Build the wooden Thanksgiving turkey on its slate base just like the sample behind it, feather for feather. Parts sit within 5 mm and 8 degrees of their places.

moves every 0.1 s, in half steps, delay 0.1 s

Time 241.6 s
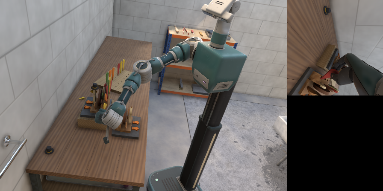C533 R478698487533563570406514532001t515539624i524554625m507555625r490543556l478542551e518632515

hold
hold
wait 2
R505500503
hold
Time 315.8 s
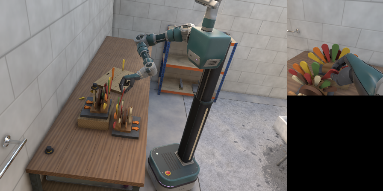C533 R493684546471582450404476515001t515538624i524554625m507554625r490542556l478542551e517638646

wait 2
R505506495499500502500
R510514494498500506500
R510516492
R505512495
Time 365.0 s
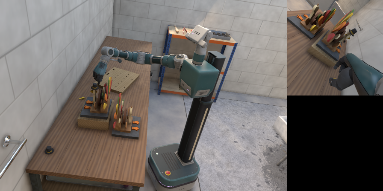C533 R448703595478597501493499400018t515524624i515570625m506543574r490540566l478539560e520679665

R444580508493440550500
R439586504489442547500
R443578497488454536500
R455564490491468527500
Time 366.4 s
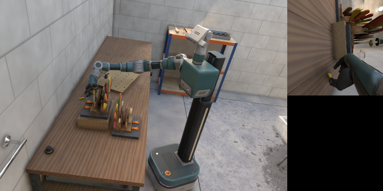C533 R426729593444577469547498412018t515524624i515570625m506543574r490540566l479539560e517691650

R470530480502508501500
R479522486502504501500t500502500i500498500
R491514494t500503500i500497500m500500499r500500499
R499506498t501508498i501491498m500500498r500500498l500500498
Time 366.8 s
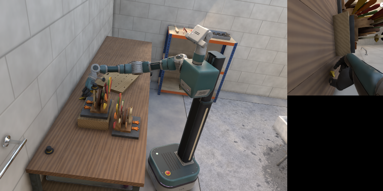C533 R421734590442577471543499410017t515524624i515570625m506543574r490540566l479539560e515690641

R502502499t500501500i500498500m500501500r500500499l501500500
Rt501506499i501494499m500500499r500500499l500500499
Rm500500497r500500497l500500497
Rl500500497
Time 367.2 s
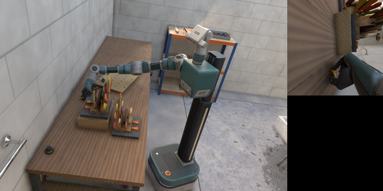C533 R420735590442576471543499410010t515529624i516564625m506543573r490540565l479539559e514689639

Rt500504499i500495499m500500497r500500497
Rt500506499i500494499m500500497r500500497l501501498
Rt501507498i501492498m500500497l501501498
Rt500502500i500498499m500500497r500500497l501501498
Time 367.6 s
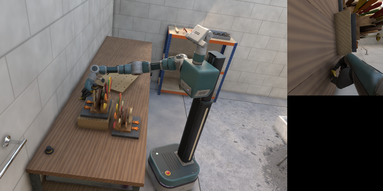C533 R420735590442576471543499410003t515533623i516560624m506543569r490540561l479539555e514689639

Rm500500497r500501497l500500498
Rt500503500i500496499m500500497l500500498
Rt501502500i501498500m500501498l500501498
Rt501503499i501496499r499501499l500501499
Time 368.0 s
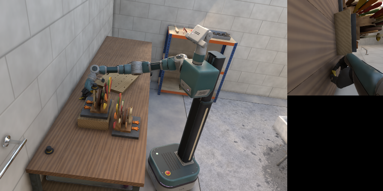C533 R420735590442576471543499410003t515534623i516560624m507543565r490541558l479540553e514689639

R502500499t501505499i501494499m500501499
Rt501507498i501492498m500501499r500501499l500501499
Rt501509497i501491497r500501499
Rt501510497i502490496
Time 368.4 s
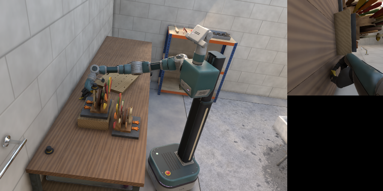C533 R420735590442576471543499410003t515534623i516559625m507545563r490542557l478541551e514689639

Rt501512496i502488495r500501499
hold
R504496499t502513496i502487496
R504474499
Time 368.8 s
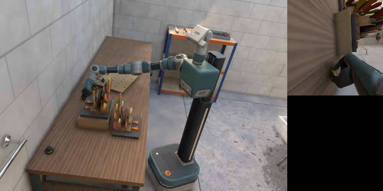C533 R420735590442576471543499410002t515535623i516559624m507545563r490543556l478542551e514689639

R504446499t502510497i502490497m500500499
R507414496500502500500t501505499i501494498e500474531
R514398493500504500500t500503499i500496498e498470539
R522390489500506500500i500496499m500500501e501470542
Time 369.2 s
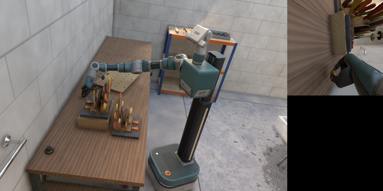C533 R420727590442576472543499410002t516535623i516559625m507545562r490543556l478542551e514687643

R526388486500506500500r500500501l500500501
R532388482500506500500t500505499i501495499
R539390479501508498500
R547394473499508498500
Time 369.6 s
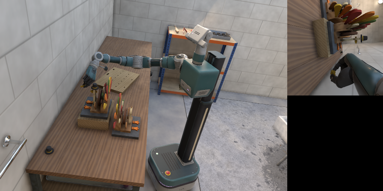C533 R424705588441577474539499408003t515534623i516560625m507545563r490543557l478542551e514681651

R551398470498510499500
R558404468500510500500e502468523
R566408464500510500500e503468521
R571414459501510498500e500466515
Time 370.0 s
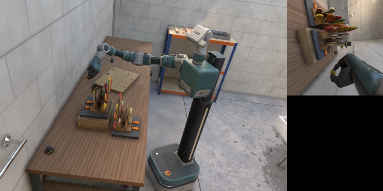C533 R434685583440577478533499406003t515534624i516560625m507545563r490543557l478542552e515676657

R576422456501510498500e500474508
R583430454501510498500
R588438451501510498500
R593448448500512500500
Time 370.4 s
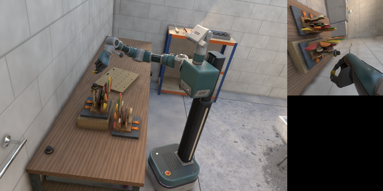C533 R451668574439578484525500403003t515534624i516560625m507545563r490543557l478542552e515669659

R596458445500512500500
R600470444501512498500
R601480442499512498500t501507498i501492498
R603492441499512498500t501509497i501490497r499500499
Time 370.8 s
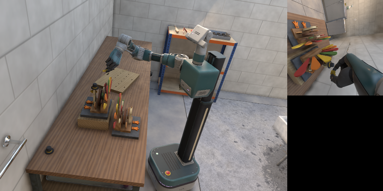C533 R467661565439578489518500402003t515534624i516560625m507545563r490543557l478542552e514666657

R603502441501510498500t501511497i501489497l500500499e487484470
R601512440501510498500t502512496i502488495e486486459
R599522442501510498500t502514496i503486495
R597532441501512498500t502514495i503485494m500500499r500501500
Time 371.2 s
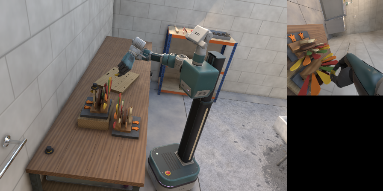C533 R487661554439579494510500400002t515535623i516559625m507545563r489542556l478542551e511663650

R594542443501512498500i502486495
R590550443500510500500
R587558445501510498500
R582564448501510498500
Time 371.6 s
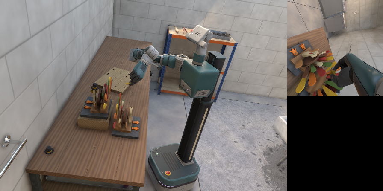C533 R506669543439579499502500400002t516535623i516559625m507545562r490543556l478542551e508663637

R576570448500508500500
R569578450500508500500
R561586450500506500500t501511497i502488496
R548592453500506500500t500506499i501493498
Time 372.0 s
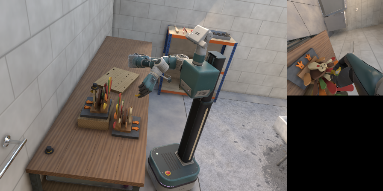C533 R520683533439579503495500400002t516535623i516559625m507545562r490543556l478542551e508668621

R530594456500506500500t500504499i500494498
R500578469m500500501e510538486
R472556480500502500500l501500501
R460530493500502500500t501508498i501493498
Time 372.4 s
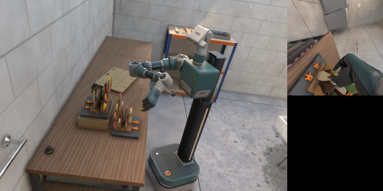C533 R526701525440580506491501400003t515534624i516559625m507545562r490543556l478542551e510678612

R469512500t501506498i501495498l501500500
R485500500
R496498499
hold
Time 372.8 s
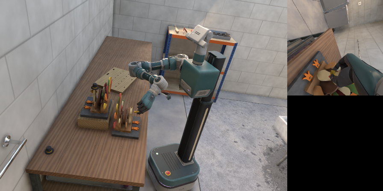C533 R520705524440580507490501401003t516534624i516559625m507545563r490543556l478542551e510679615

hold
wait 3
R496500501496494499500
R489500501494490498500
R489500501496492499500
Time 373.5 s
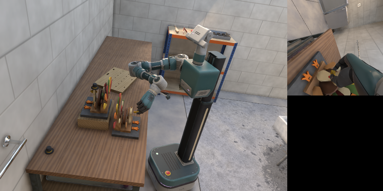C533 R519705524440580504493499400003t516534624i516559625m507545563r490543556l478542551e510679616

R492500500
R494500498
R494500498
R494498498
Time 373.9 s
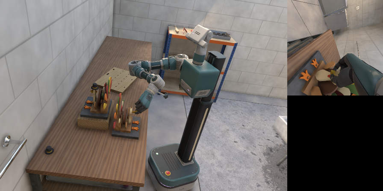C533 R517705524440580502495498400003t516534624i516559625m507545563r490543556l478542551e510680620

R494498500
R494498500
R494500500
hold
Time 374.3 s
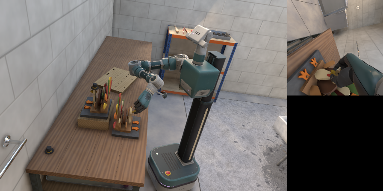C533 R515705524440580502495498400003t516534624i516559625m507545563r490543556l478542551e510680621

hold
hold
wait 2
R494498498
R485498500
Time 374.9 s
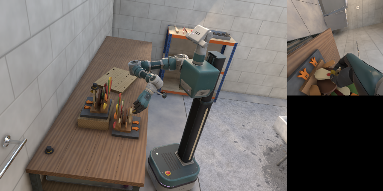C533 R514705524440580502495498400003t516534624i516559625m507545563r490543556l478542551e510680621

R481498501
R485500500t500504499i501496499
Rt500501500i500499500
R498500499t500499500i500501500
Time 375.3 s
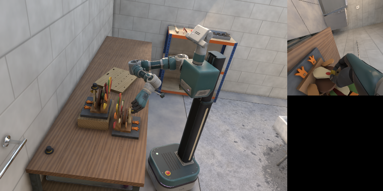C533 R511705524441580501495498400003t516534624i516560625m507545563r490543556l478542551e510679623

Rt499499500
Rt499498500i500502500
Rt499497500i500503500
Rt499494500i500505500
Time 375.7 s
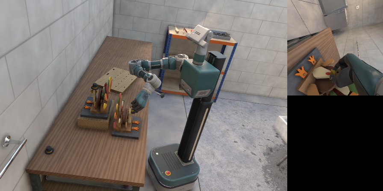C533 R511705524441580501495498400005t517534624i516561625m507545563r490543556l478542551e510679623

Rt498494500i499505500
Rt498494500
Rt498495500i499503500
R502500499t498496501
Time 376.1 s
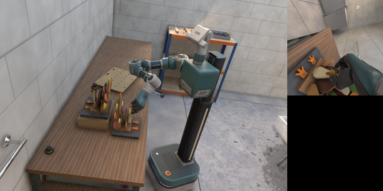C533 R511705524441580501495498400011t517529623i516565624m507545563r490543556l478542551e510679623

R509500498
R517500498t498500501m499499511r500497510l501497508
R527500499t500507499i501494499m500498509r500497508l501497507
R532498498t501513497i502488498m500500503r500499503l500499503
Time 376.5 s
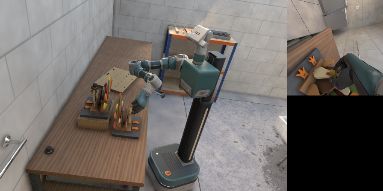C533 R513705524441580502495498400013t515527624i515567624m506544569r490541561l479540555e510680622

R524498496t500498500i500502501m500500502r500500502l500500502
hold
R504500499i498508502m500499503
Rm500500502r500500502l500500501
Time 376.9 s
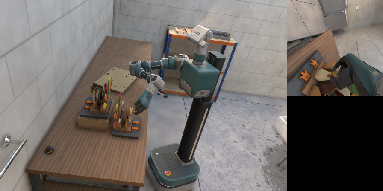C533 R516705524440580501495498400012t515528624i516566625m506543573r490540565l479539559e510680620

Rr500500501l500500501
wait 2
R515482498
R525462499
R521438497e492458483
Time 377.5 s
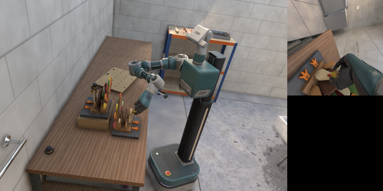C533 R517704524441580502495498400014t515526624i515568626m506543574r490540566l478539560e510680620

R509426498e490450489
R496422499
R494432498
R494448498
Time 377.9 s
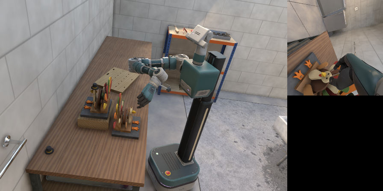C533 R519690524440580501495498400014t515526624i515568626m506543574r490540566l478539560e509671617

R498464499
R502482499
hold
hold
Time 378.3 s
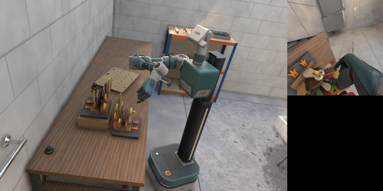C533 R518682524440580501495498400014t515526624i515568626m506543574r490540566l478539560e508666616

hold
B501502499
B502506498
B504512496
R503500497 B506519495
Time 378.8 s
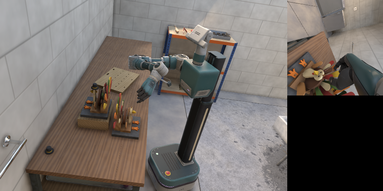C533 R518682524440580502495498400014t515526624i515568626m506543574r490540566l478539560e508666615

B509526492
B511533490
B513539488
B515544487
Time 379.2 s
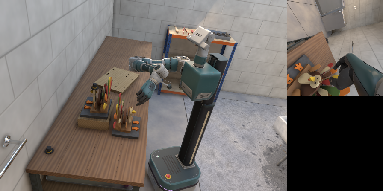C533 R517682516440580503493498400014t515526624i515568626m506543574r490540566l478539560e509666607

B517549485
B519554483
B520559482
B521563481
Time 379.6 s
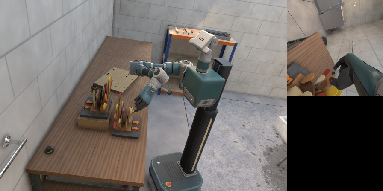C533 R515682500441580505489498401014t515526624i515568626m506543574r490540566l478539560e511666592

B522566480
B524569478
B525571477
B526573477
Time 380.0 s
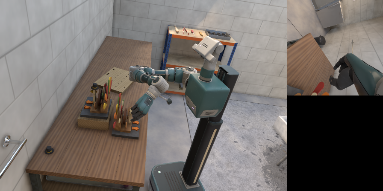C533 R511682478441580509483498401014t515526624i515568626m506543574r490540566l478539560e512666570

B526575477
B526575477
B526575476
B526574477
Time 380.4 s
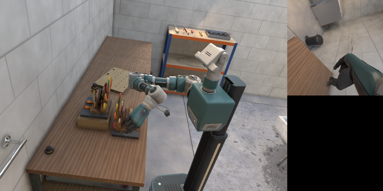C533 R504682454442580512477498403014t515526624i515568626m506543574r490540566l478539560e512666546

B526573477
B525571478
B524569479
B522566480
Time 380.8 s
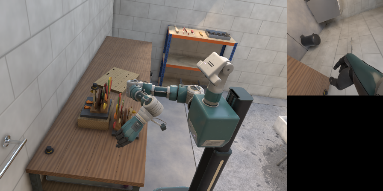C533 R497682431443580516471498404014t515526624i515568626m506543574r490540566l478539560e510666522

B521562481
B520557482
B518553483
B516548485
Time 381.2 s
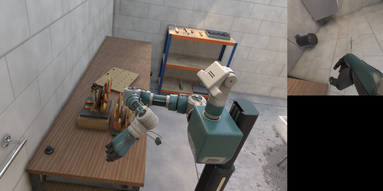C533 R489682411444580519465498406014t515526624i515568626m506543574r490540566l478539560e507666502

B514543487
B513537489
B511530490
B508524492
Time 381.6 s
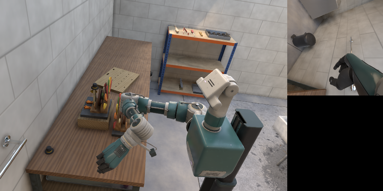C533 R483682397444580521462498408014t515526624i515568626m506543574r490540566l478539560e505666487

B505517495
B503511497
hold
hold
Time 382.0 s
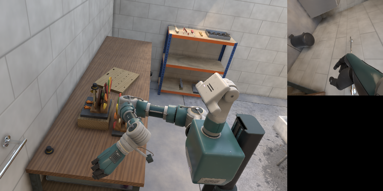C533 R480682391445580522460498408014t515526624i515568626m506543574r490540566l478539560e503666481

hold
hold
hold
R505498497
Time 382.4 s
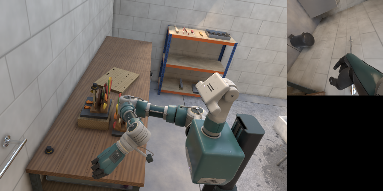C533 R480682392445580522460498408014t515526624i515568626m506543574r490540566l478539560e503666481

R515484500t500494501i500506500
R527470509t500489501i500510500
R521478545t500490500
R506500585
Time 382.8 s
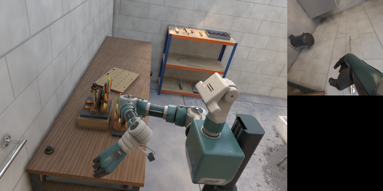C533 R482680393445580522460498408022t515521625i515573626m506543574r490540566l478539560e503665481

R479522610
R458532609
R440538600501502498500
R432538591499506498500
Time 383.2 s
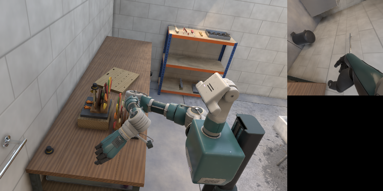C533 R479682412445580522460498408030t515515624i515578626m506543574r490540566l478539560e511669501

R422540582496518491500
R415540578493532486500
R406538572489544480500
R402538571485552479500e502508501
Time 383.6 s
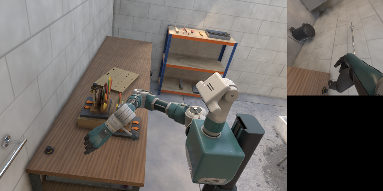C533 R464690429452584526450498413030t515515624i515578626m506543574r490540566l478539560e520674513

R399538568481556478500
R398536564479560480500
R395538559474564481500
R394538556471566484500
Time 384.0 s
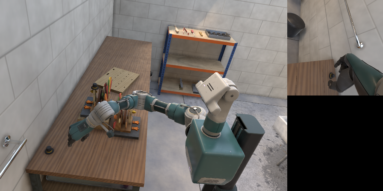C533 R444698444477593528422499438030t515515624i515578626m506543574r490540566l478539560e519676511

R392542554470564488500
R393542550472560490500
R392546546472554495500
R398548541476548498500e466496433
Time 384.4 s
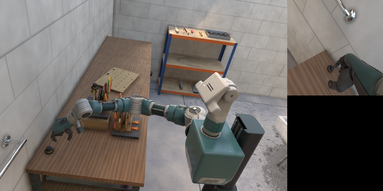C533 R423707454497599513403500477030t515515624i515578626m506543574r490540566l478539560e513679501

R417550531483536502500
R440546521489524503500
R469540508495512503500
R488530499
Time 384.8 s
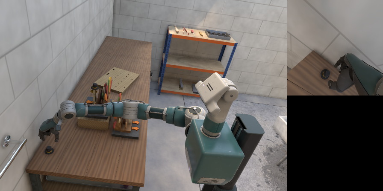C533 R406717461501600500400501503030t515515624i515578626m506543574r490540566l478539560e508678489

R500514494
hold
R503498497
hold
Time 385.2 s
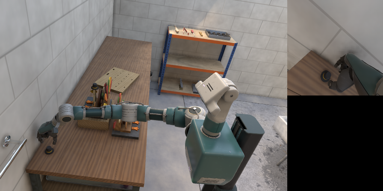C533 R404721461501600499400501505030t515515624i515578626m506543574r490540566l478539560e507680487

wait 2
R503522497
R503544495
R503554495500502500500
R503540497t500502500i500498499
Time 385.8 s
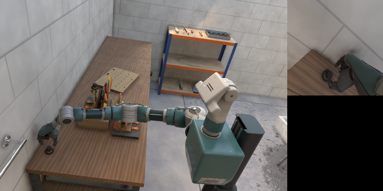C533 R404726461501600499400501505030t515515624i515578626m506543574r490540566l478539560e507682486

R502528499t500505500i500495499r500500499
R502514499t500502500i500498500r501500500
R502504499t500504500i500496500r500500499
Rt500499500i500501500r500500501
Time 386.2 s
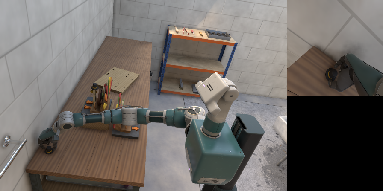C533 R403732461500600499400500506025t515518624i515575625m506543574r490540566l478539560e508684485

Rt500502500i500498500
Rt500504500i500496500
hold
Rt500504500i500496500
Rt500504500i500496500
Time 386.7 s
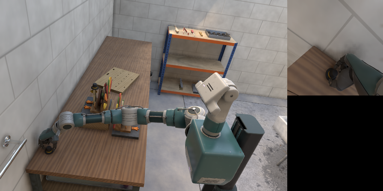C533 R403733461500600499400500506020t515522624i515571625m506543574r490540567l478539560e508685485

Rt500504500i500496500
Rt500504500i500496500
Rt500504500i500496500
Rt500504500i500496500
